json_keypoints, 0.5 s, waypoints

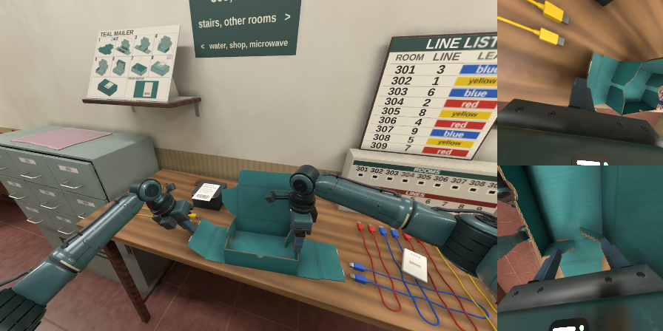R 509 -144 893, 3 -1 -100, 99 -10 3, 75. L 560 191 872, 19 -42 -89, -15 -91 39, 0. Base. Head 0 27. Camera 119 1 1335, 89 0 -45, 0 -100 0
{"right": {"points": [505.4, -142.4, 1012.5, 461.4, -138.8, 891.2, 555.9, -148.3, 893.9]}, "left": {"points": [537.8, 241.3, 978.7, 558.5, 181.9, 876.0, 561.6, 200.0, 868.1]}, "base": [0.0, 0.0, 0.000], "head": [-0.002, 0.471]}

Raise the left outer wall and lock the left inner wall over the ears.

{"right": {"points": [506.7, -143.0, 1000.0, 460.3, -139.5, 879.6, 555.0, -149.4, 880.5]}, "left": {"points": [544.1, 234.1, 987.7, 552.0, 128.0, 924.6, 559.5, 170.4, 882.8]}}
